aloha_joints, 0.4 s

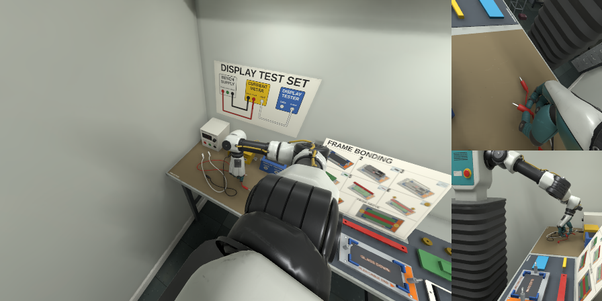R joints -16 63 97 80 -91 -116, 239 -502 29, 7 -24 -97, -53 82 -24, 0, tips 18 36 106, 19 57 108, 6 45 63, -10 43 56, -22 42 51. Torso joints 455. Base. Head -55 46. Camera 36 -72 706, 40 -57 -72, -82 -57 0
[-0.278, 1.102, 1.698, 1.401, -1.593, -2.027, 0.00, 0.018, 0.036, 0.106, 0.019, 0.057, 0.108, 0.006, 0.045, 0.063, -0.010, 0.043, 0.056, -0.022, 0.042, 0.051, 0.455, 0.000, 0.000, 0.000, -0.962, 0.801]

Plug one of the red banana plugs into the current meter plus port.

[-0.423, 1.125, 1.913, 1.054, -1.394, -2.241, 0.00, 0.020, 0.051, 0.097, 0.022, 0.043, 0.099, 0.006, 0.045, 0.063, -0.010, 0.042, 0.056, -0.021, 0.041, 0.051, 0.455, 0.000, 0.000, 0.000, -0.961, 0.801]
